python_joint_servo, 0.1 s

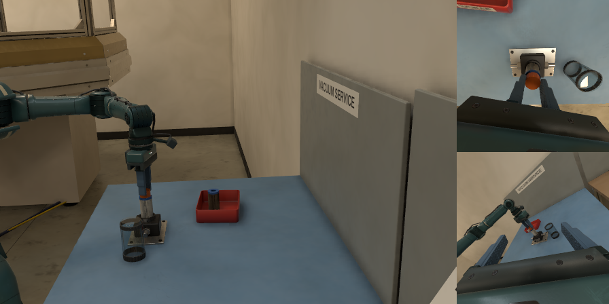R joints 11 17 -11 141 -124 61 11, 399 -41 283, 56 83 -8, 74 -54 -40, 110. L joints 86 55 -86 84 88 -91 -130, 517 343 139, 0 0 -100, 37 -93 0, 29. Torso joints 398. Base. Camera 1398 -575 596, -52 81 -27, 84 54 -3
right.servo_j([0.190, 0.289, -0.195, 2.467, -2.169, 1.073, 0.184])
right.gripper.move(0.110)
left.servo_j([1.508, 0.957, -1.497, 1.460, 1.539, -1.591, -2.264])
left.gripper.move(0.029)
torso.move(0.398)
base.move(0.000, 0.000, 0.000)

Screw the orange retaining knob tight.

left.servo_j([1.508, 0.959, -1.497, 1.462, 1.538, -1.591, -2.272])
left.gripper.move(0.044)
